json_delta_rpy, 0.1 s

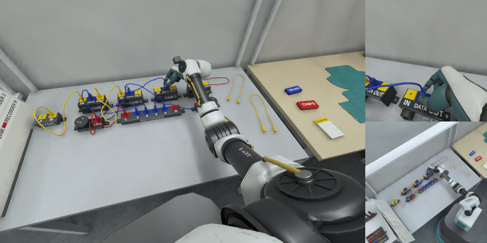R 686 -286 869, 19 60 -78, 96 -28 2, 3, tips 16 33 124, 16 59 125, 6 45 63, -10 43 56, -22 42 51. Base. Head -29 50. Camera 88 -41 1403, 52 -31 -80, -48 -88 3

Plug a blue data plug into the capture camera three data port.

{"arm": {"position": {"x": 0.0, "y": -0.2, "z": -2.4}, "grip": 0.00}}
